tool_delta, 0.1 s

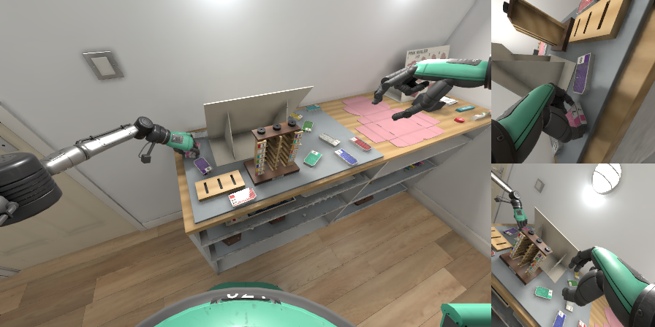R 346 199 369, -23 93 28, -59 -36 72, 42, tips 15 18 124, 24 75 125, 6 75 125, -10 40 66, -21 39 59. L -244 509 527, 1 91 42, -100 1 2, 29, tips 15 -15 125, 15 -75 125, 6 -44 74, -10 -40 65, -21 -39 59. Base. Head 0 45. Camera 539, 0 74 67, 100 0 0

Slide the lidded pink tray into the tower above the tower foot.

R500500500t500500500i500500501r500501500l500500500 L496500490500500500484t502479496i502519496m500500497r500500497l501500497 B500500500
